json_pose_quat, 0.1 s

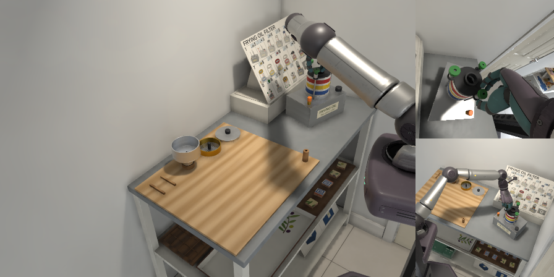R 407 -536 1112, 0 1 -100, -82 -57 -1, 31, tips 16 24 125, 23 69 125, 6 69 125, -10 40 62, -22 39 57. Base. Camera 198 854 1769, 39 -71 -59, -90 -42 -8
{"arm": {"position": [0.407, -0.536, 1.112], "rotation": [0.005, -0.885, 0.465, 0.000], "gripper": 0.031, "thumb": [0.016, 0.024, 0.125], "index": [0.023, 0.069, 0.125], "middle": [0.006, 0.069, 0.125], "ring": [-0.010, 0.040, 0.062], "little": [-0.022, 0.039, 0.057]}, "base": [0.000, 0.000, 0.000]}

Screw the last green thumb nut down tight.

{"arm": {"position": [0.406, -0.534, 1.112], "rotation": [0.002, -0.980, 0.199, -0.001], "thumb": [0.016, 0.024, 0.124], "middle": [0.006, 0.070, 0.125], "ring": [-0.010, 0.040, 0.064], "little": [-0.022, 0.039, 0.059]}}
